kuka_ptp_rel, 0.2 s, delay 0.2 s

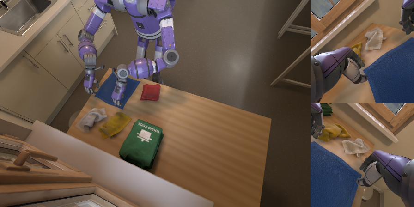R joints 70 31 -51 98 26 -80 48, 581 -118 886, -1 0 -100, 100 -1 -1, 31, tips 15 24 125, 21 70 126, 4 70 126, -13 69 122. L joints 83 31 -67 93 35 -72 52, 592 84 886, -1 0 -100, -99 11 1, 30, tips 15 -24 124, 21 -69 125, 4 -69 125, -12 -70 122. Torso joints 442. Base. Camera 923 561 1816, -37 -24 -90, -39 92 -8

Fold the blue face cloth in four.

R: PTP_REL {A1 -0.52, A2 -0.77, A3 -0.35, A4 -2.41, A5 -0.78, A6 2.14, A7 -0.36}
L: PTP_REL {A1 -0.71, A2 -1.20, A3 -0.23, A4 -2.81, A5 -0.79, A6 1.96, A7 -0.57}
